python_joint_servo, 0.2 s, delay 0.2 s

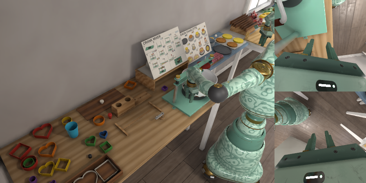R joints 109 103 -84 135 -126 133 -60, 256 -419 1118, 0 2 -100, 70 -71 -1, 31. L joints 111 84 -122 123 -124 90 -102, 347 394 969, -1 0 -100, -91 41 1, 42. Torso joints 371. Base. Camera -189 1387 1943, 55 -53 -65, -69 -72 0
right.servo_j([1.902, 1.803, -1.468, 2.365, -2.206, 2.322, -1.047])
right.gripper.move(0.031)
left.servo_j([1.939, 1.460, -2.121, 2.139, -2.156, 1.579, -1.777])
left.gripper.move(0.042)
torso.move(0.371)
base.move(0.000, 0.000, 0.000)

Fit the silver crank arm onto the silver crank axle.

right.servo_j([1.901, 1.801, -1.469, 2.364, -2.207, 2.322, -1.047])
left.servo_j([1.835, 1.412, -2.109, 1.773, -2.036, 1.437, -1.829])
